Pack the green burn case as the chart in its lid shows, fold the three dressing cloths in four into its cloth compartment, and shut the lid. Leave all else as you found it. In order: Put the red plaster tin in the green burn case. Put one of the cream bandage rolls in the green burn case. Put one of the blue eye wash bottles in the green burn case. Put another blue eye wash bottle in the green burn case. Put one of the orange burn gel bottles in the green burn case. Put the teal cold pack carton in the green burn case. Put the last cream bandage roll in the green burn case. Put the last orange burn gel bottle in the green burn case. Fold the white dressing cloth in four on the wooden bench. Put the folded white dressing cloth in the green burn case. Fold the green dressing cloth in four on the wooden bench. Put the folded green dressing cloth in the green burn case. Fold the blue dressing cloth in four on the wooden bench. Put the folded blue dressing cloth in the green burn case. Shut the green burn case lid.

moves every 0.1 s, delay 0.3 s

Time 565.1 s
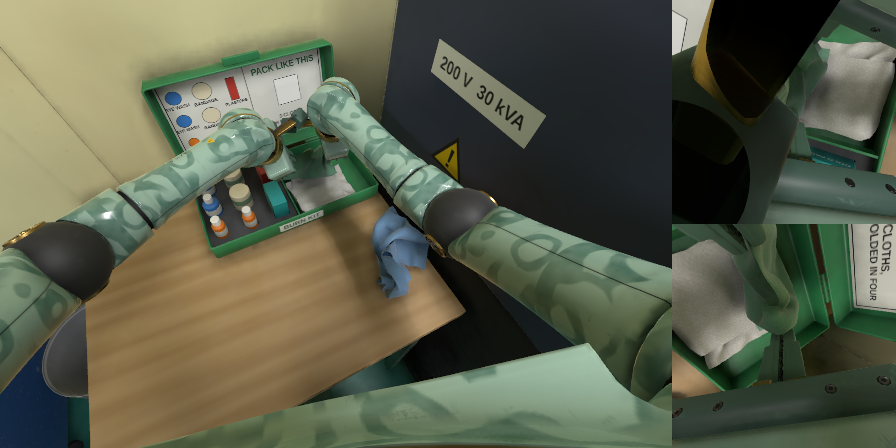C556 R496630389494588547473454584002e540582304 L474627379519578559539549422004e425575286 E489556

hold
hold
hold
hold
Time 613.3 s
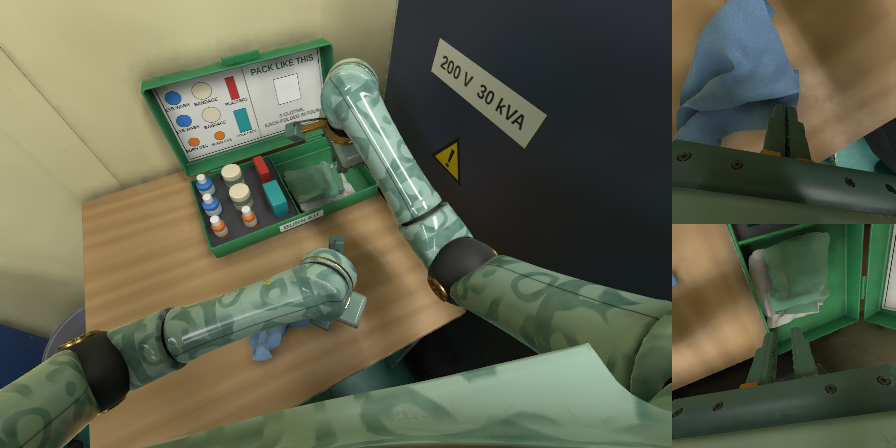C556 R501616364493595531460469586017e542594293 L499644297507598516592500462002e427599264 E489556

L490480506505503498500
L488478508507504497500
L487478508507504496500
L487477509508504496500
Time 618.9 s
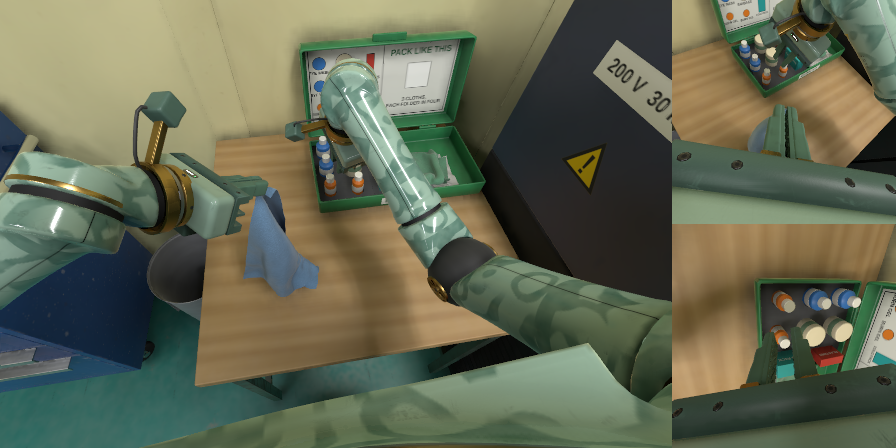C556 R501616364493595531460469586017e542594293 L474581320547561563580500440002e388579259 E489556

R500478500e499478499 L500479499e496472499
R500473499e499474498 L500474499e496467500
R500472499e499474498 L500472499e497467500
R500475499e500475498 L500476499e498471499
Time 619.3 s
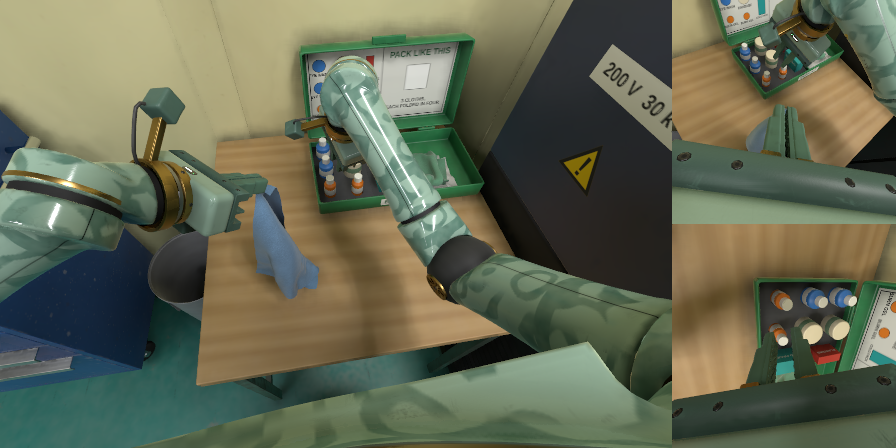C556 R501616365493595531460469586017e542595294 L474581321547561563580500440002e387578260 E489556

R500479500e501476498 L501479500e499474497
R500483500e503477498 L501482500e499475495
R500490500e504482498 L500489500e499481495
R501497499 Le499491496
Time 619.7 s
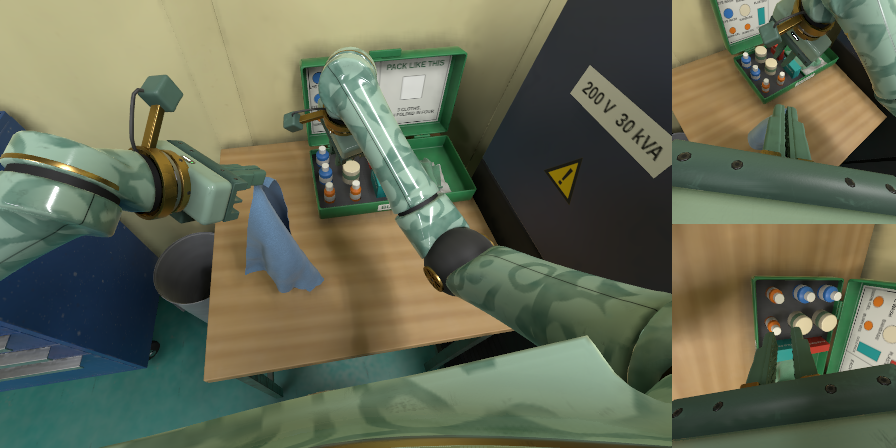C556 R500614368493595531460469586017e541592296 L473579324547561563580500440002e385573262 E489556

hold
L500500500
hold
hold
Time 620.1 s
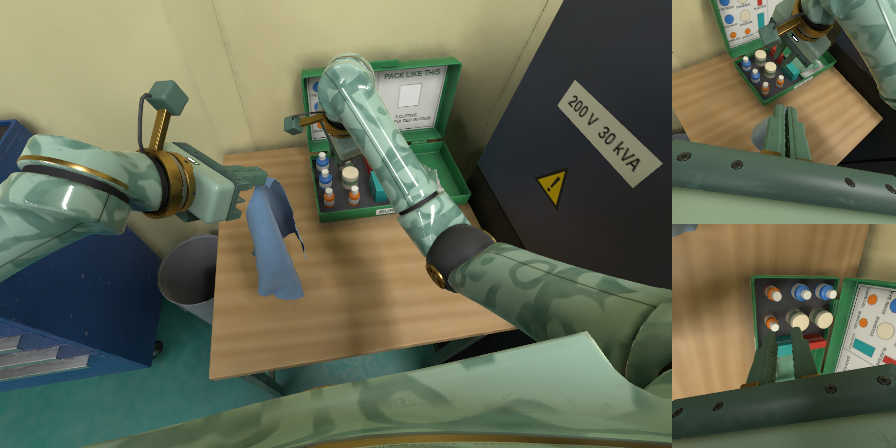C556 R500617369493595531460469586017e542592297 L473582325547561563580500440002e385573262 E489556

hold
hold
hold
hold
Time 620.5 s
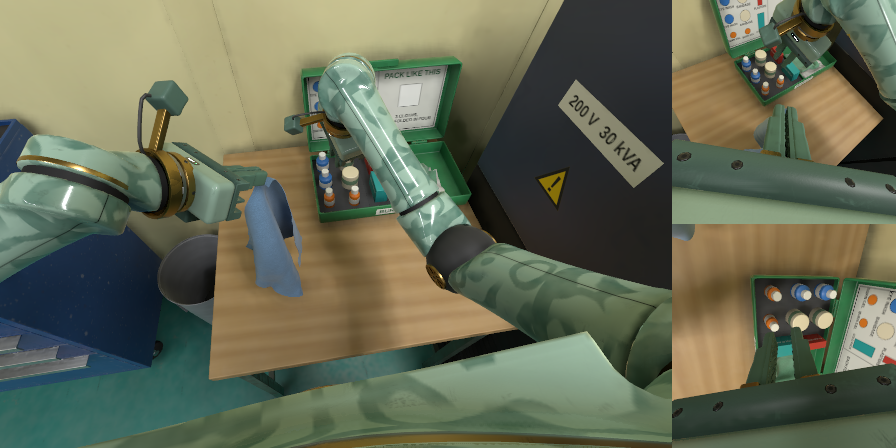C556 R500617369493595531460469586017e542592297 L473582325547561563580500440002e385573262 E489556

hold
hold
hold
hold
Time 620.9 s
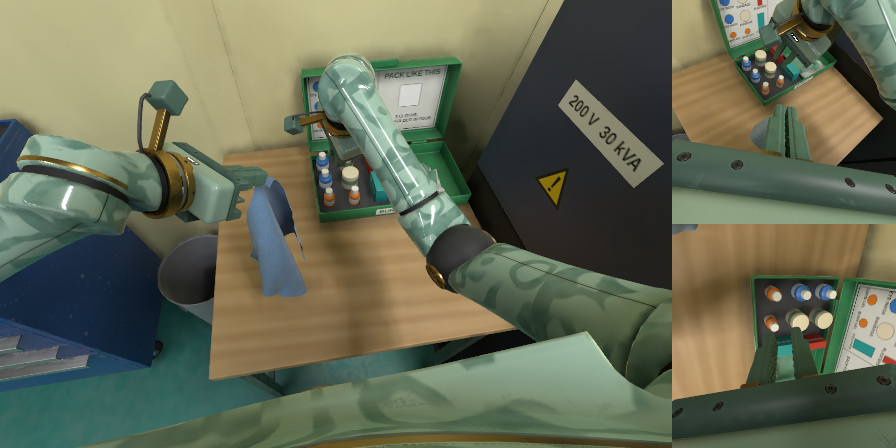C556 R500617369493595531460469586017e542592297 L473582325547561563580500440002e385573262 E489556

hold
hold
hold
hold
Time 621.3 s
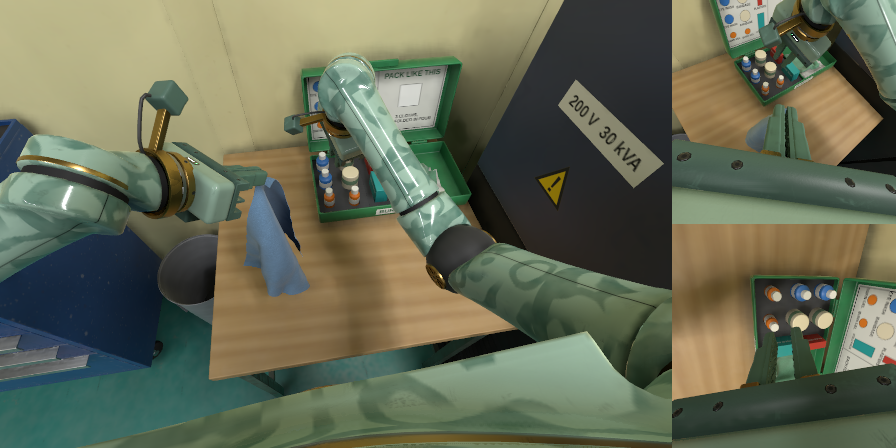C556 R500617369493595531460469586017e542592297 L473582325547561563580500440002e385573262 E489556

hold
hold
hold
hold
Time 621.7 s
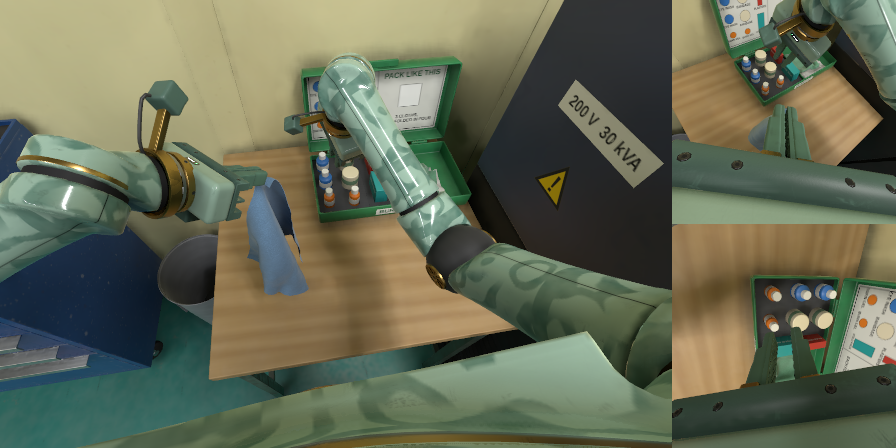C556 R500617369493595531460469586017e542592297 L473582325547561563580500440002e385573262 E489556

hold
hold
hold
hold
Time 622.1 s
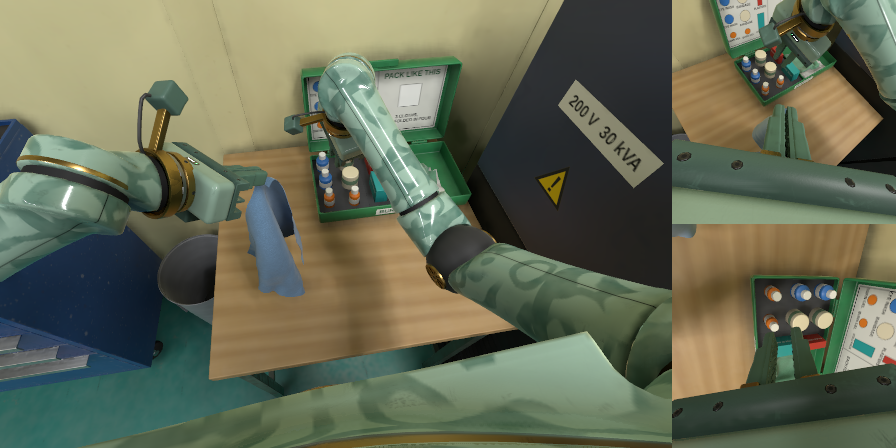C556 R500617369493595531460469586017e542592297 L473582325547561563580500440002e385573262 E489556

hold
hold
hold
hold
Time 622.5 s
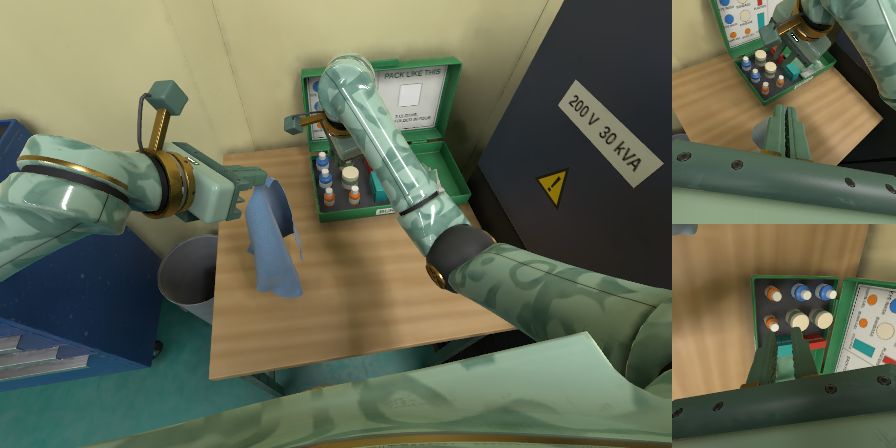C556 R500617369493595531460469586017e542592297 L473582325547561563580500440002e385573262 E489556

hold
hold
hold
hold
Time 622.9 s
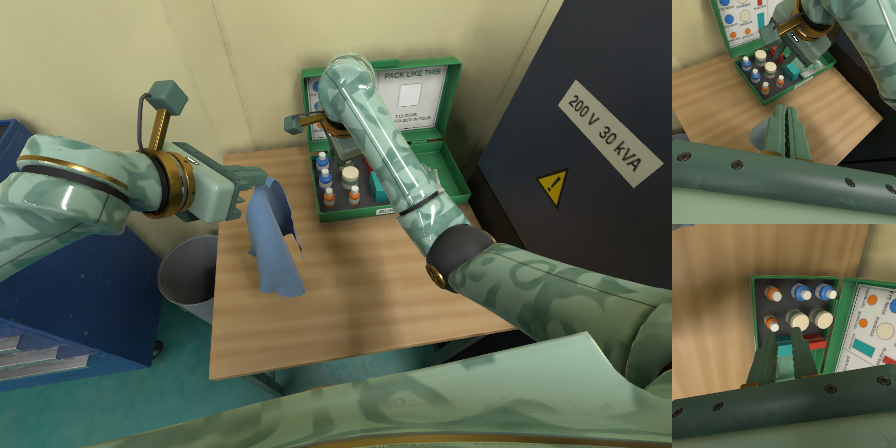C556 R500617369493595531460469586017e542592297 L473582325547561563580500440002e385573262 E489556

R500499500500500500503
R500499498500501501500 L500499500
R501499496500503503503 L499497502500499500500
R502500493500505506500 L498495504500498500500
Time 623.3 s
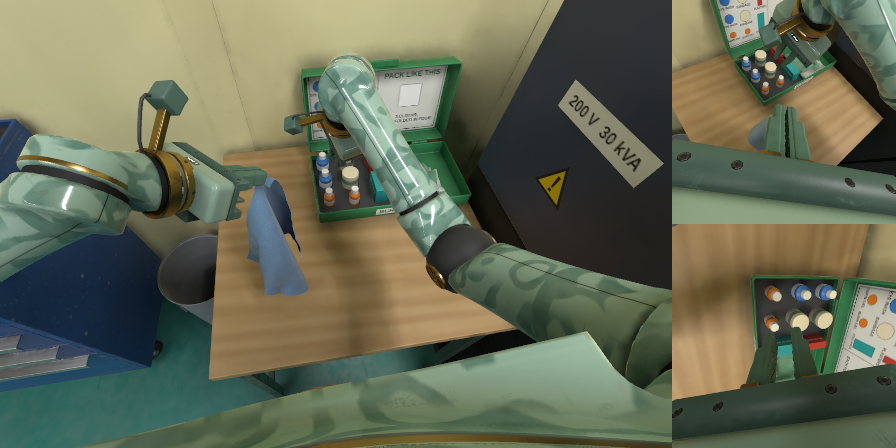C556 R500617369493595531460469586017e542592297 L473582325547561563580500440002e385573262 E489556

R502500491501506509500 L498494506501498500500
R503499489501508511500 L497493508501497500500
R503498488501510513503 L497492509501497499500
R503498487500510513500 L497491509501497499500
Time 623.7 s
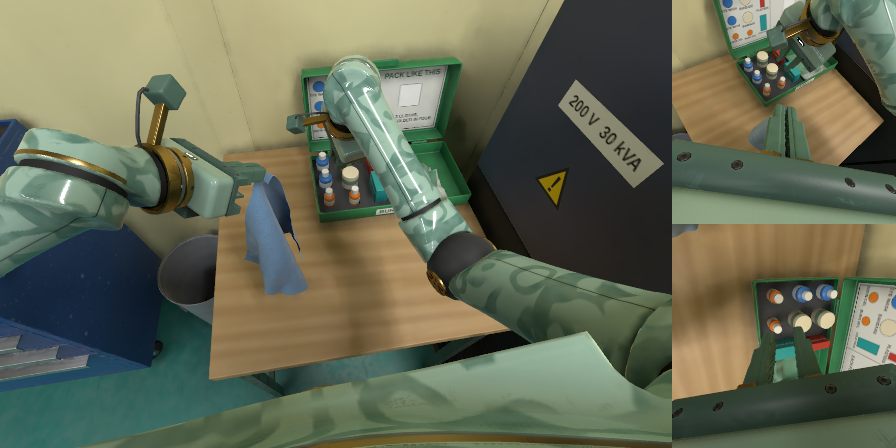C556 R501616367488594533468465588022e543595294 L472580326546561564581500442002e385572263 E489556

R504499486500510513500 L497491509501497500500
R503499486501510513500 L496491509501496500500
R503498487501510513504 L496492509500496500500
R503498487501510513500 L496492509500496500500
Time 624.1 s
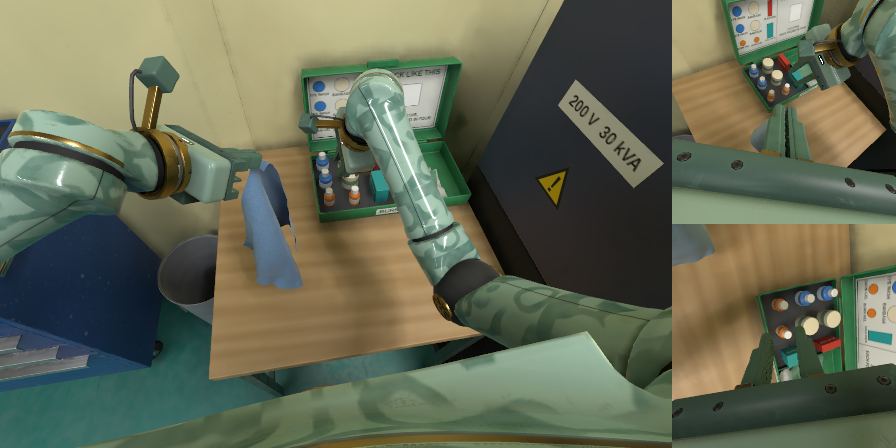C556 R502616362477591536485461591025e545599288 L471577330544560567583500445002e385571265 E489556

R503498487500510513500 L496491509501497500500
R504498487500510513500 L496491509501497499500
R503498487501510514500 L497491509501497499500
R502499487501510514500 L497491509501496500500
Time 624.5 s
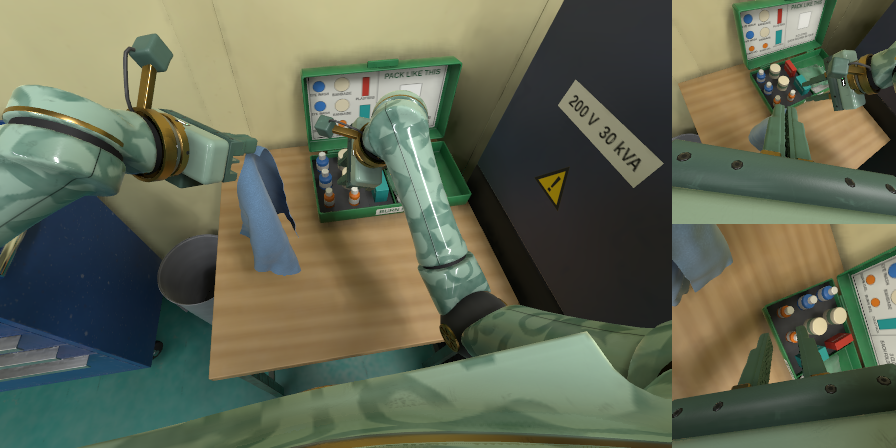C556 R503615357466584541506458591029e547605279 L469574334540560569586500450002e386569267 E489556

R502498487501510513503 L496491509501496500500
R499498486501510513500e497508472 L496491510501497500500
R496498486501510513500e496507471 L496492510501497500500
R495498486500510513500e503506473 L496492509501496500500
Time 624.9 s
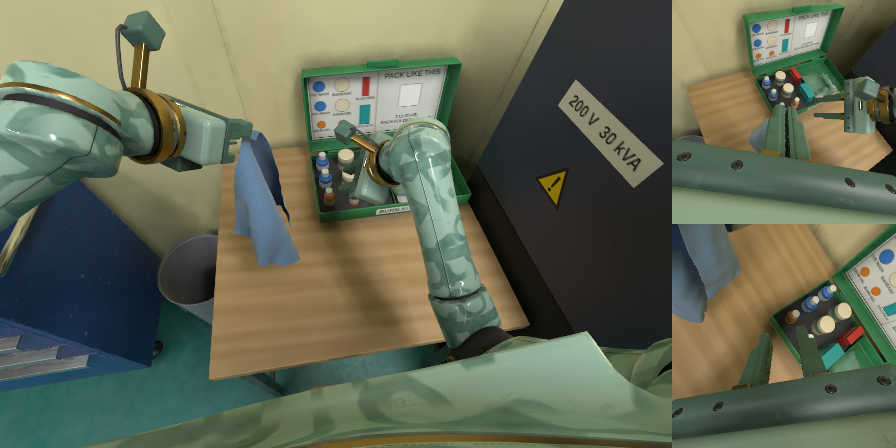C556 R504614351457576548528461588029e549610269 L468570338537559572589501454002e387567269 E489556

R495498485501510513500e510505475 L496491509501496499500
R495499485501510513500e509504472 L497491509500497499500
R493499485501510514503e508503472 L497491509500497500500
R493498485501510514500e510502473 L496491509501497500500
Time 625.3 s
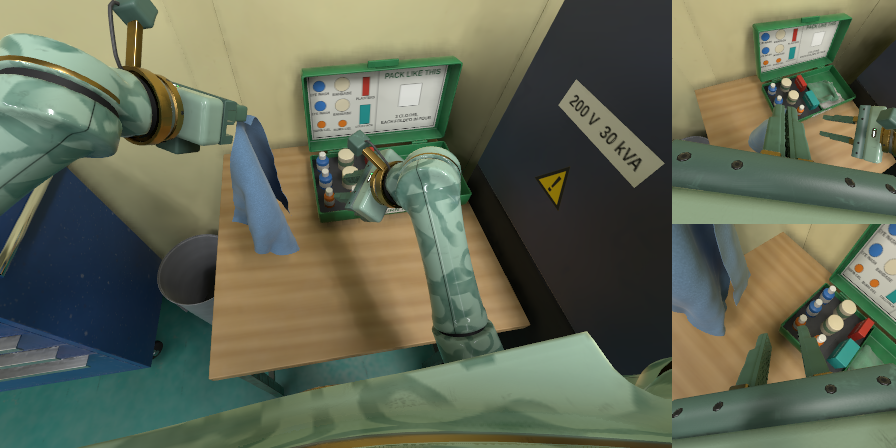C556 R503613346451567556547467582032e549612257 L466567342534558574591501458002e389566272 E489556

R494498485501510513500e511501474 L496492509501497500500
R495498485501510513500e505499471 L496491509501496499500
R495498485501510514500e503498471 L496491509501496499500
R495498486501510514500e504497472 L496491509501497500500
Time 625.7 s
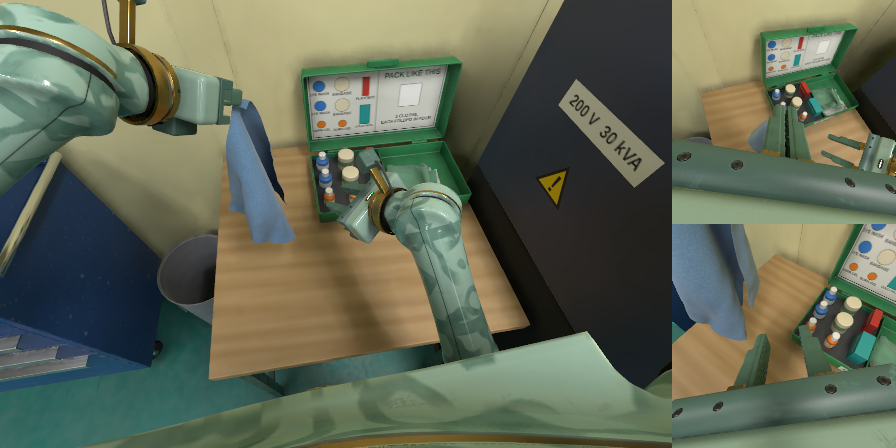C556 R500612339448555565566478572035e554614243 L464563347531557576593501462002e390563274 E489556

R495498486501510513500e505496474 L496491509501497500500
R496498487501509511500e505496478 L497492508501497500500
R497499489501508510500e506497482 L498494507500497500500
R497499492500505508500e505497488 L498495505500498500500
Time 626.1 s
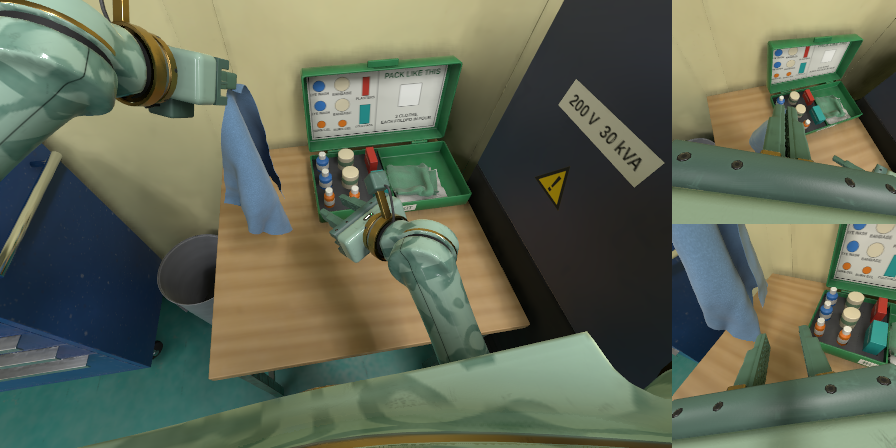C556 R498612333448545572577489563035e555613234 L463560350528556578594500466002e391562276 E489556

R498500494500503505500e503498492 L499497503
Re502499496 L499498502
R500500499
R500499500
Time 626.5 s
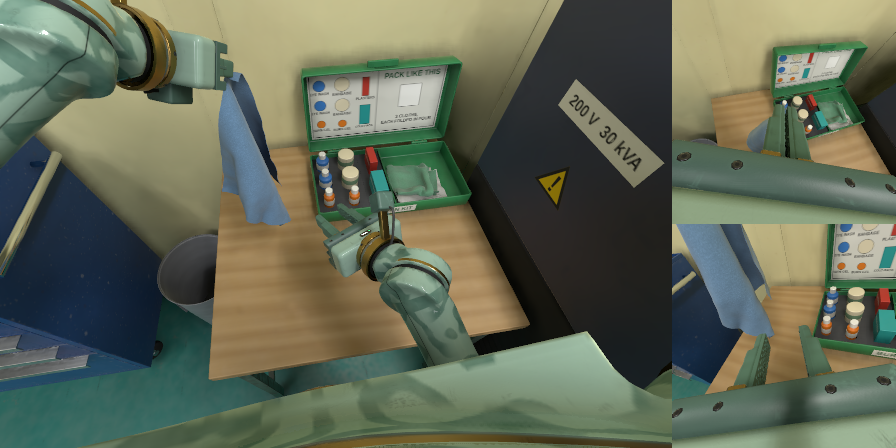C556 R497611329450538578584500554035e557612226 L462558353525556579595500470002e392560278 E489556

hold
L500500499
hold
R499500500
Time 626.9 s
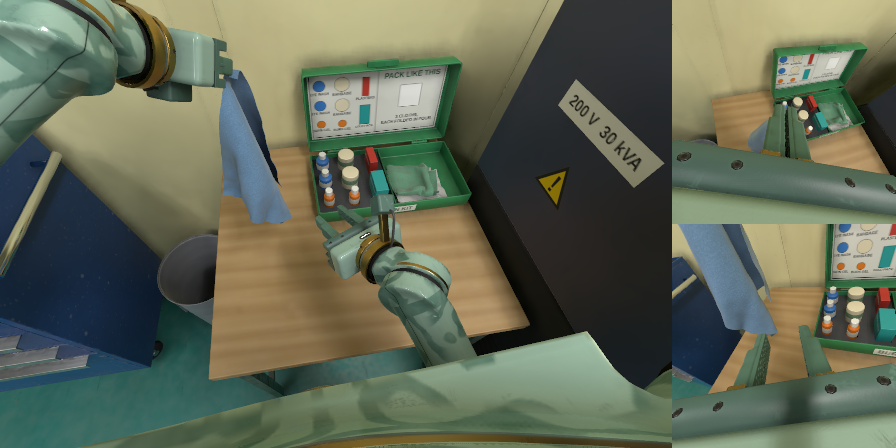C556 R497611329450537578584500554035e557612225 L462558353525556579595500470002e392560278 E489556

L499499499
hold
hold
hold
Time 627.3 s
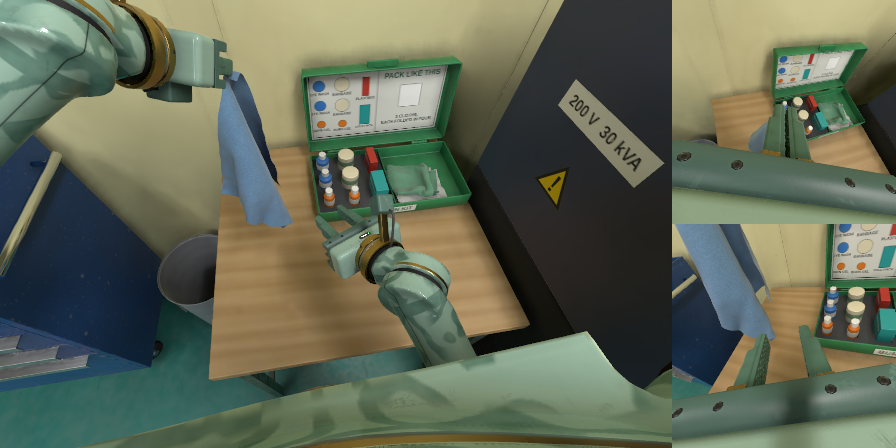C556 R496611329450538578584500554035e557612226 L462558353525556579595500470002e392560278 E489556

hold
hold
hold
hold
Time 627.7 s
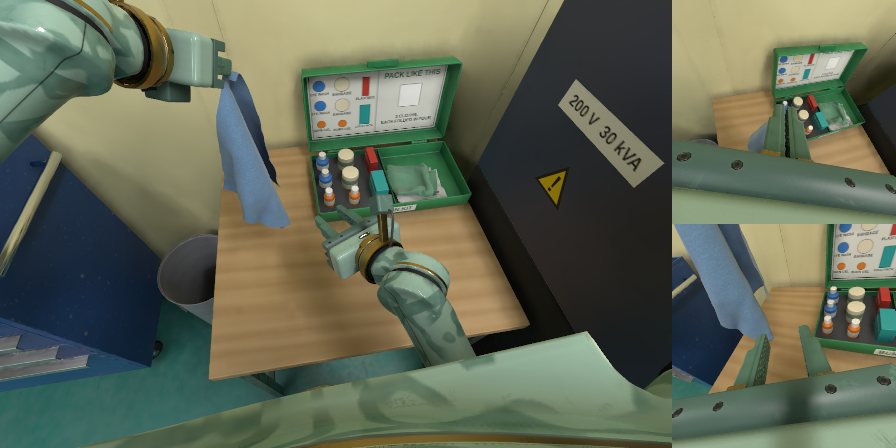C556 R496611329450538578584500554035e557612226 L461557353525556579595500470002e392560278 E489556

hold
hold
hold
hold
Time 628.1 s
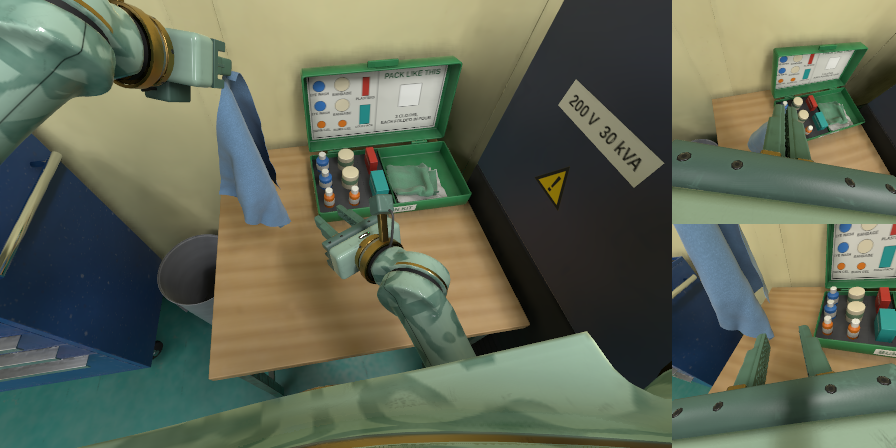C556 R496611329450538578584500554035e557612226 L461557353525556579595500470002e392560278 E489556

hold
hold
hold
hold
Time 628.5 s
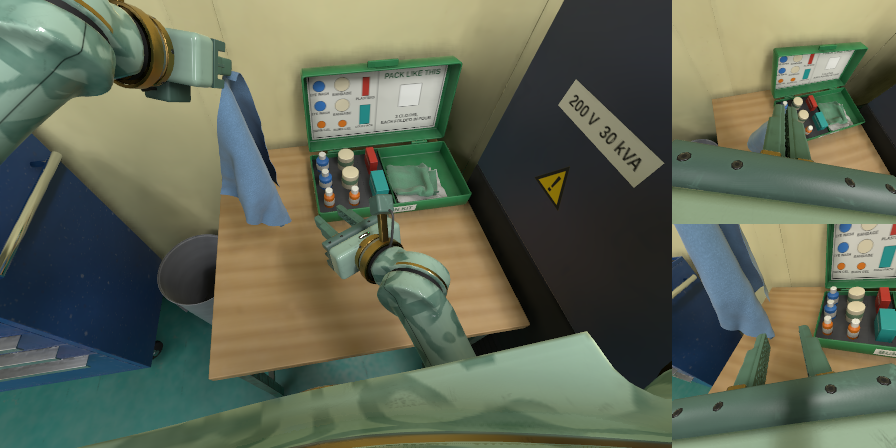C556 R496611329450538578584500554035e557612226 L461557353525556579595500470002e392560278 E489556

hold
hold
hold
hold
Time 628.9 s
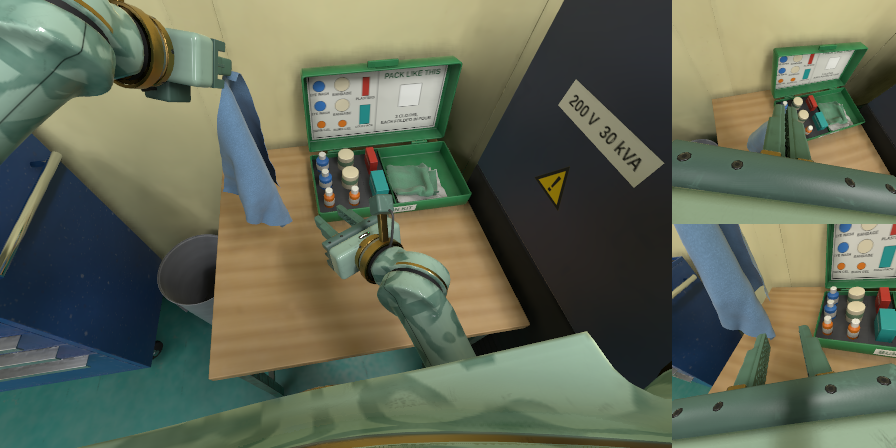C556 R496611329450538578584500554035e557612226 L461557353525556579595500470002e392560278 E489556

hold
R499500501
R497501503501498501500
R495502506501496501500
R493503508501495501500
R491504510501493502500
R490504511502492502500
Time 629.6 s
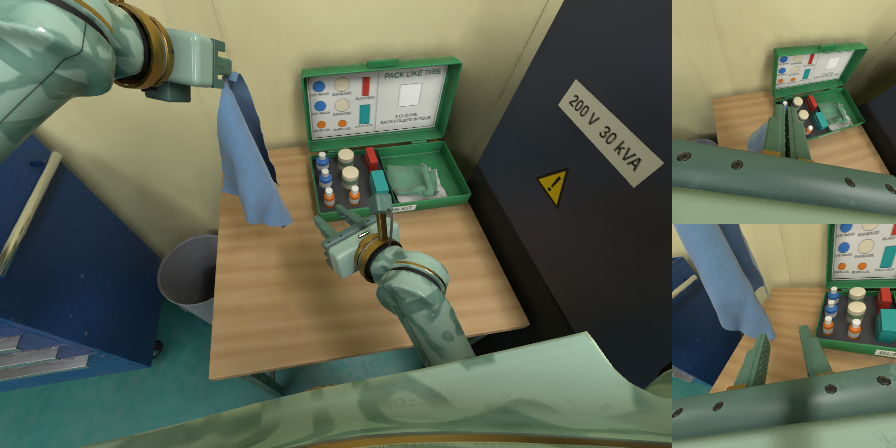C556 R496612330448537577583500556035e559612228 L461557353525556579595500470002e392560278 E489556

R490505512502492502500
R490505512502492502500
R490505513502492502500
R490504513501492502500
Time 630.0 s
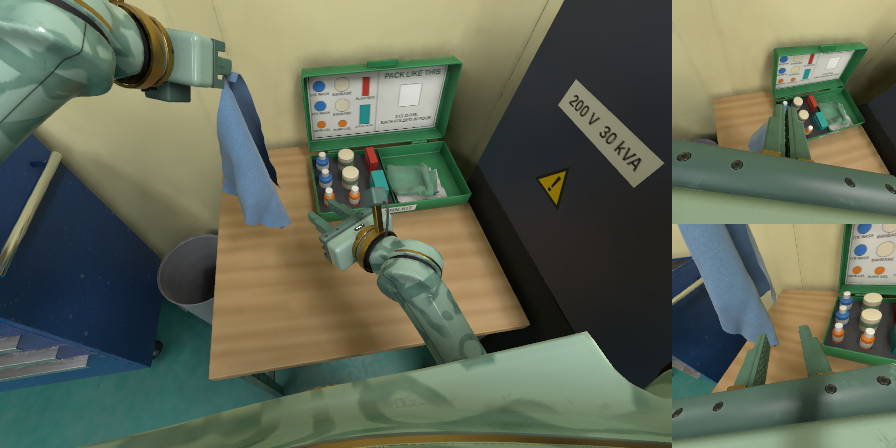C556 R492613334441534573578501562035e563613235 L461557353525556579595500470002e392560278 E489556

R490504512501491501500
R490505511502491501500
R490505511502492502500
R490505511502492502497
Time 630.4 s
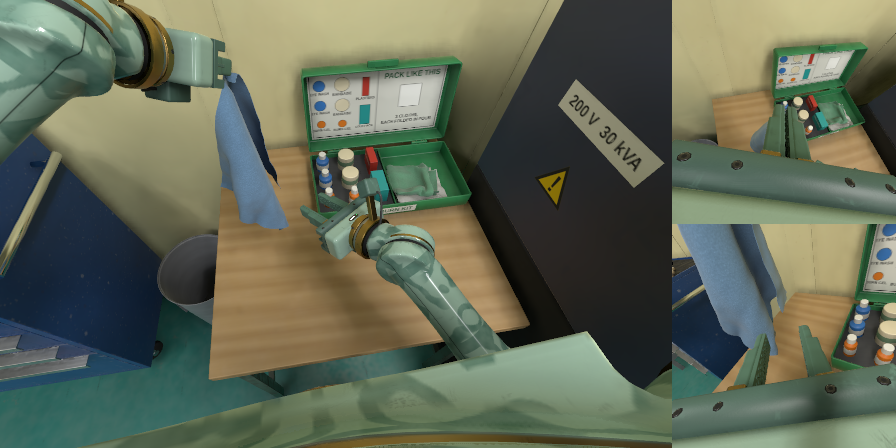C556 R488616339432531567571501571035e569613247 L461557353525556579595500470002e392560278 E489556

R490504512502491502500
R490504512501491502500
R490505511501492502500
R490505510502492502500
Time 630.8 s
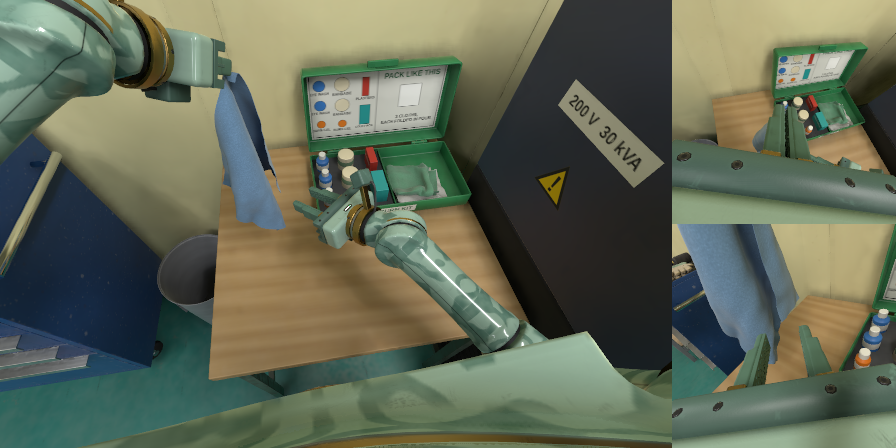C556 R484618344424527559562501578032e575611260 L461557353525556579595500470002e392560278 E489556

R490504508502492501500 L500500499
R493503508501493501500
R495503506500495501500
R498502505500497500500
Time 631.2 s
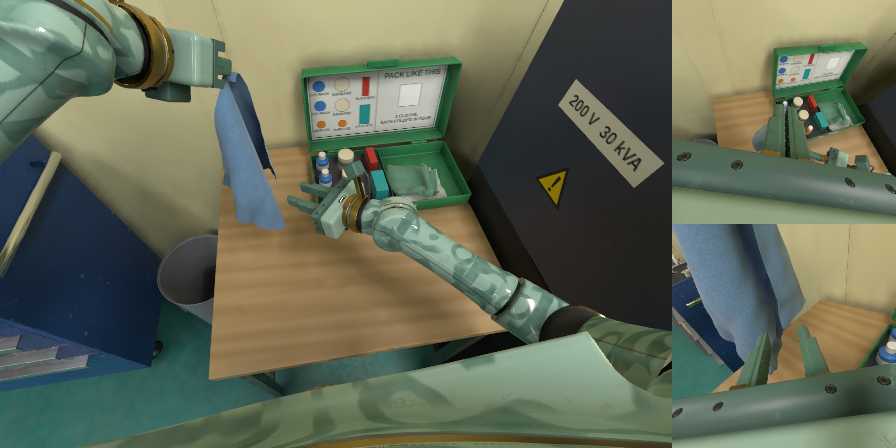C556 R479620350416523550551500586032e581602279 L461557353525556579595500470002e392560278 E489556

hold
hold
hold
hold
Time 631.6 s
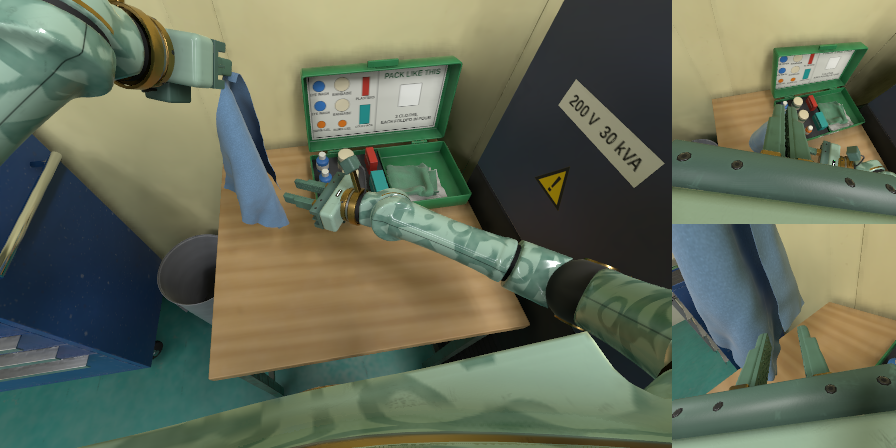C556 R477621353414522545546501589032e583597287 L461558353525556579595500470002e392560277 E489556

hold
hold
hold
hold
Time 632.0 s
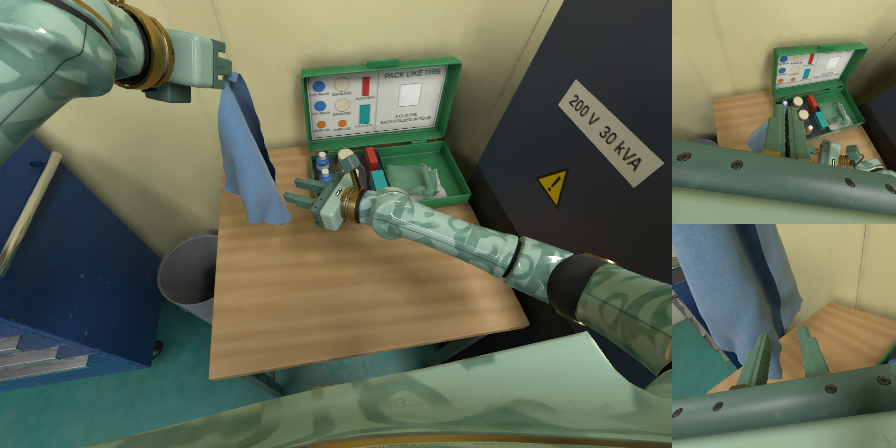C556 R477621353413523545546500589032e583596288 L461558353525556579595500470002e392560278 E489556

hold
hold
hold
hold
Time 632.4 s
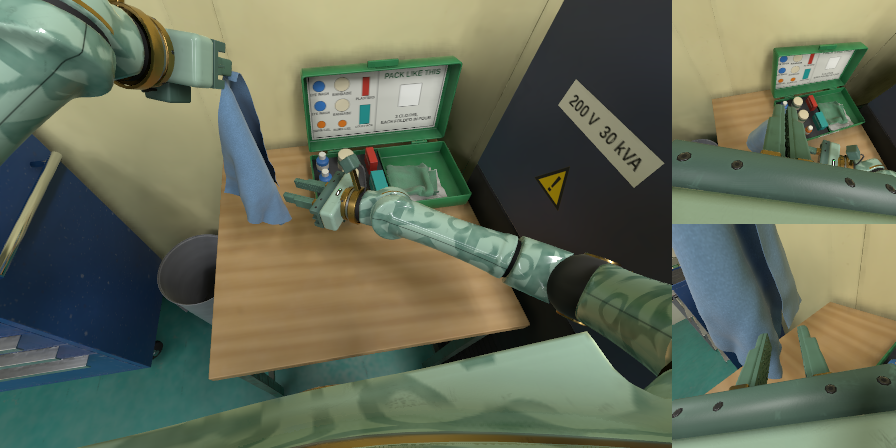C556 R477621353413523545546500589032e583596288 L461558353525556579595500470002e392560278 E489556

hold
hold
hold
hold
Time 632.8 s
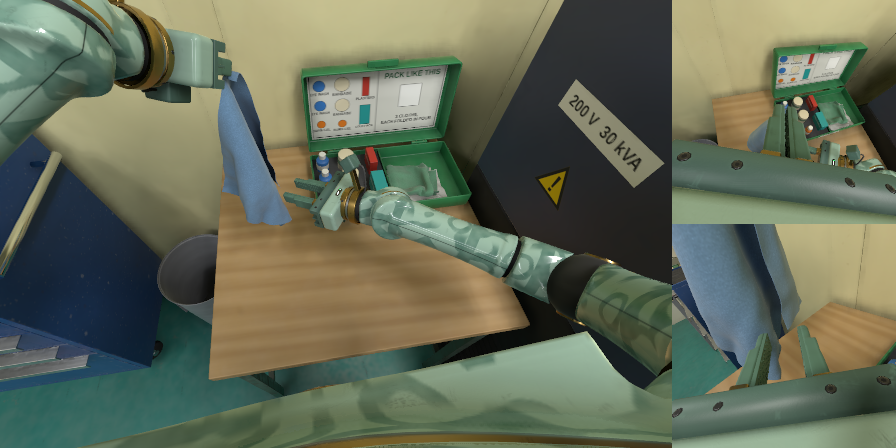C556 R477621353413523545546500589032e583596288 L461558353525556579595500470002e392560278 E489556

hold
hold
hold
hold
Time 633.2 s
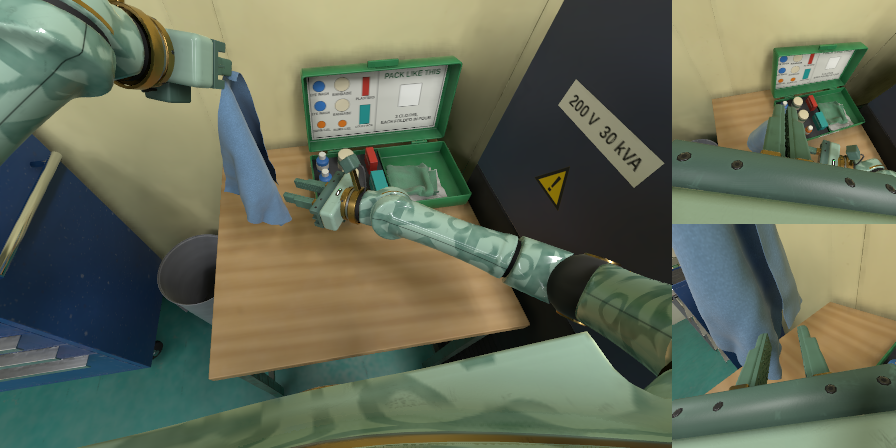C556 R477621353413523545546500589032e583596288 L461558353525556579595500470002e392560278 E489556

hold
hold
hold
hold
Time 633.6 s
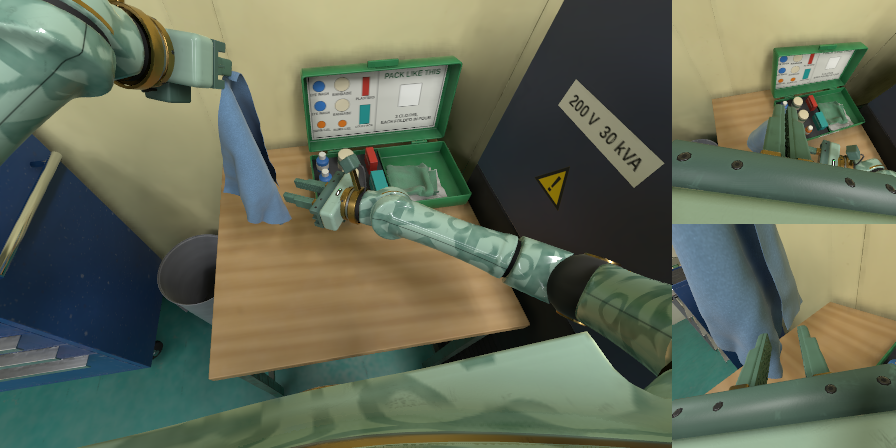C556 R477621353413523545546500589032e583596288 L461558353525556579595500470002e392560278 E489556

hold
hold
hold
hold
